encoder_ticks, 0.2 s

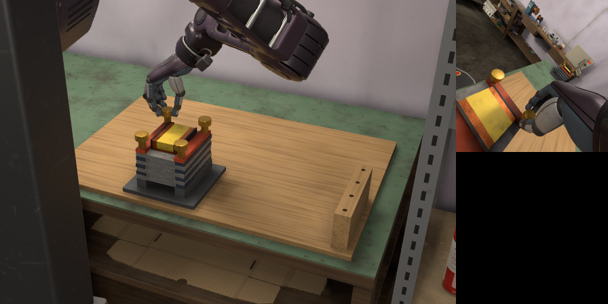R joints 41 31 -63 83 82 -62 -61, 441 -45 137, 0 -1 -100, -9 100 -1, 19, tips 14 21 105, 18 51 105, 3 54 105, -10 47 102, -23 49 92. Torso joints 854. Base. Camera -607 -414 700, 84 19 -51, 23 -97 1
2518,2404,1334,2993,2982,1343,1353,19,14,21,105,18,51,105,3,54,105,-10,47,102,-23,49,92,854,0,0,2048

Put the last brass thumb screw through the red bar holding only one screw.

2513,2406,1333,2996,2980,1347,1352,30,13,15,105,18,62,105,3,63,105,-10,59,102,-23,60,92,854,0,0,2048
